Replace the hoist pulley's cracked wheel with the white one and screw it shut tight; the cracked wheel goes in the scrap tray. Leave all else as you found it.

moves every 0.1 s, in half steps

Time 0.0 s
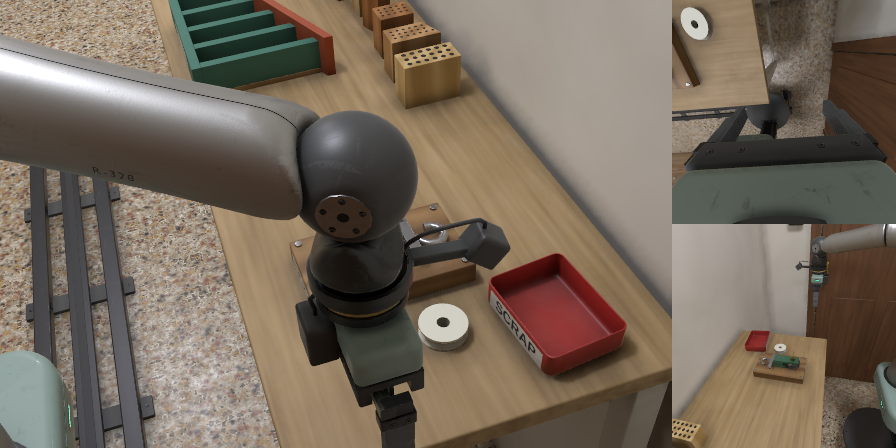C543 R497635343500600500530500405110e409564356

hold
R498500517500510500500
R496500545500524500500
R493498572500536500500
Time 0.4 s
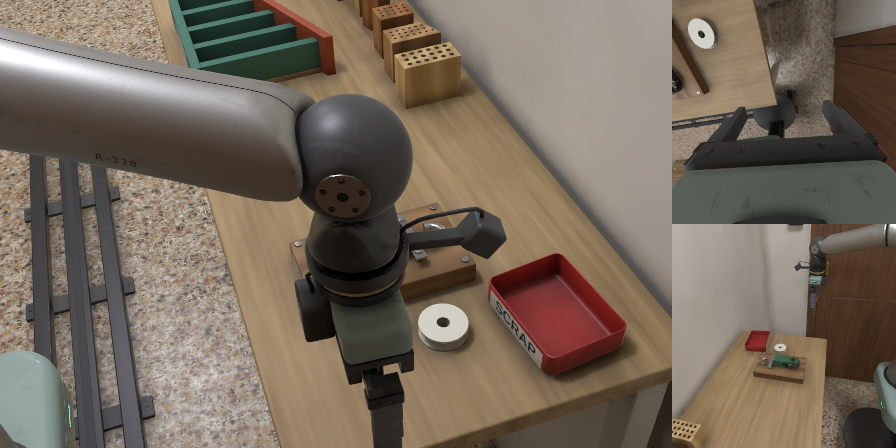C543 R497635349500600500518500402110e408564356

R492500590500544500500
R492502598500548500500
R492502603500548500500
R491502605500548500500
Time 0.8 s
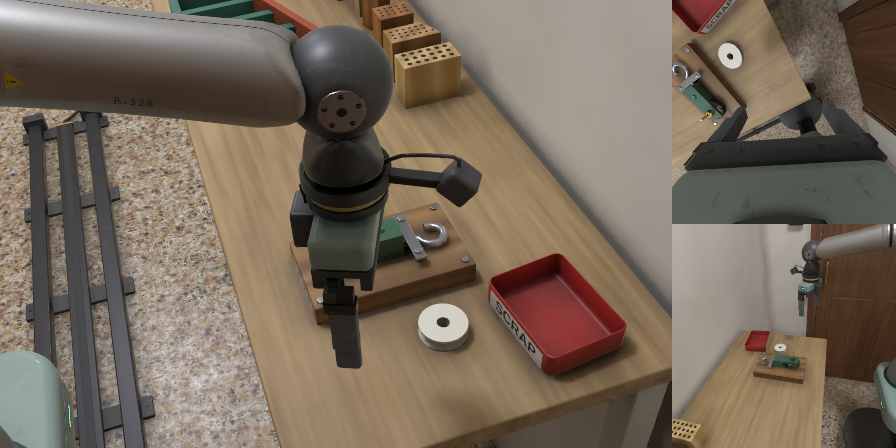C543 R495635368500600500487500401110e406563360

R490506607500550500460
R490508607500550500460
R490510607501550498460
R491516605503550499474
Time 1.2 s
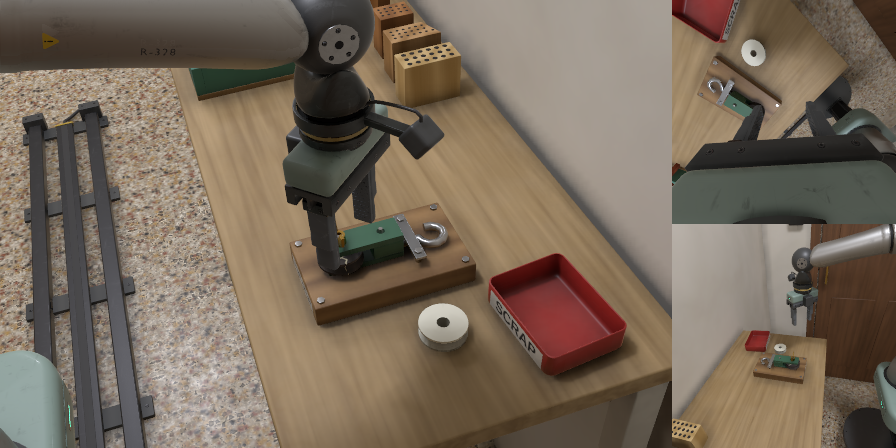C543 R493637391500600499451499413061e407564365

R492520603502548501500
R492524594500546500500
R492526581500542500500
R494526562502536501500
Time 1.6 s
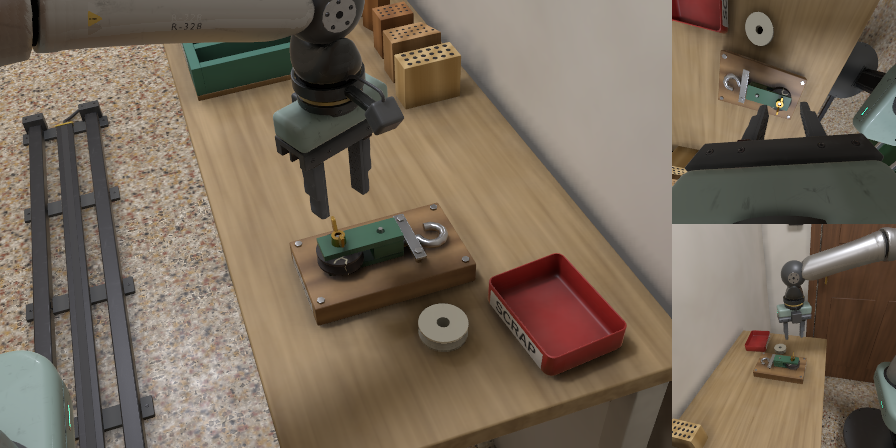C543 R491642412500600499424499434045e412566371

R496526545502526501500
R498520528501516498500
R500510513501508498500
R500504504
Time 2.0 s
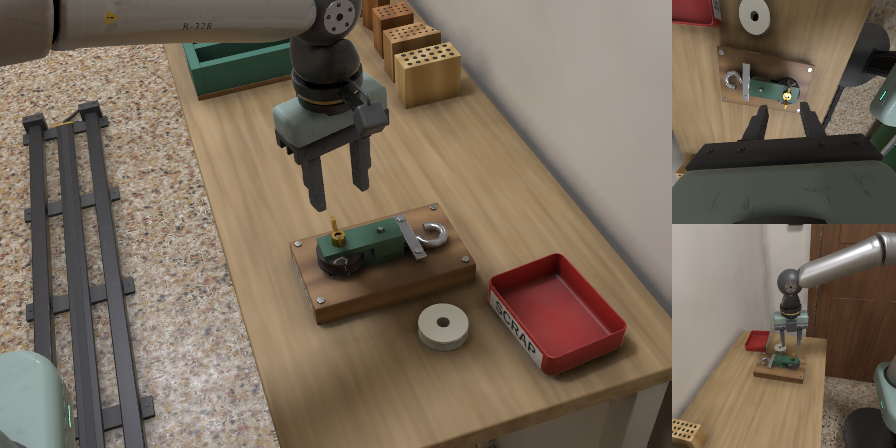C543 R490646419500600500416500446045e414567374

R500502500
R498500499500500500500
R501500498
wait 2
R496510500500514500490
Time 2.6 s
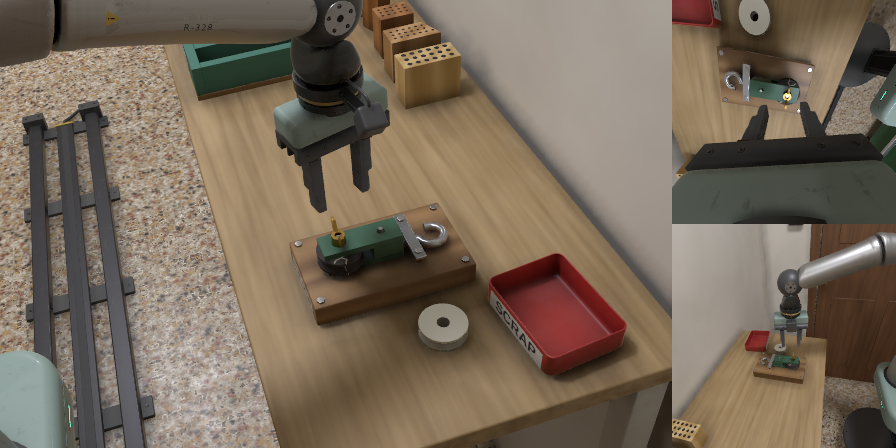C543 R490646419500600500416500446045e414567374

R494524499500530500500
R492546498500534500500
R492560498500532500500
R496550500500520500500
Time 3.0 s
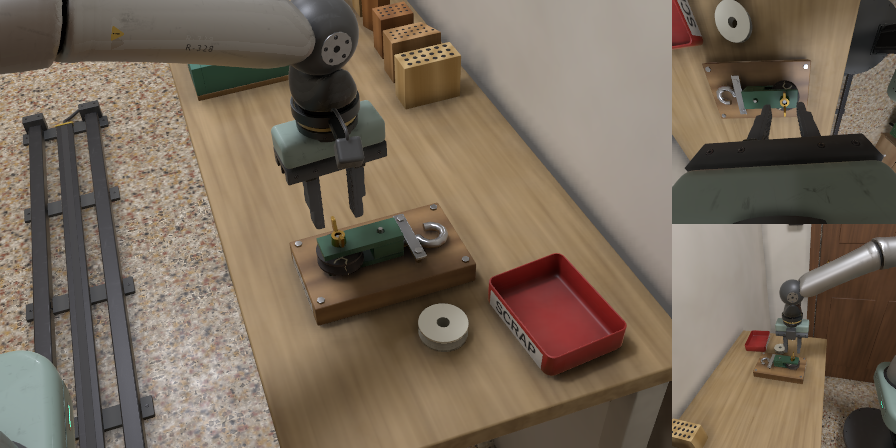C543 R489655419500600500406500467035e415568375

R500532500
R500524500
R500520500
R500514500
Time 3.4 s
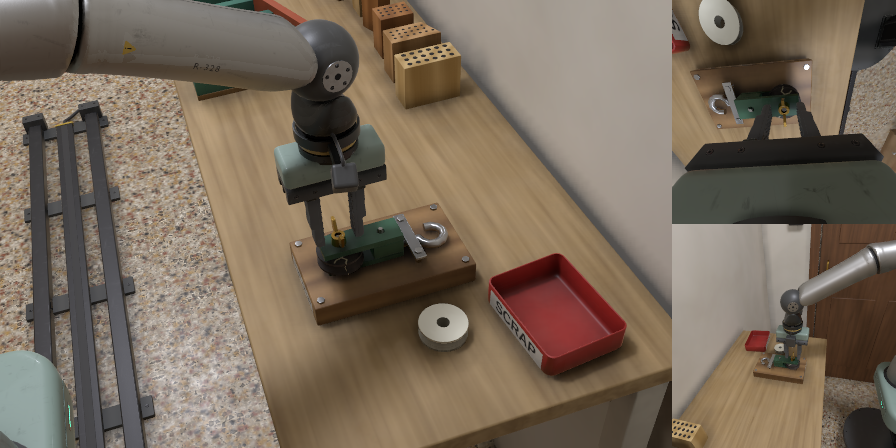C543 R488661419500600500405500470035e416568376

R500508500
hold
hold
hold
R500500500500500500464
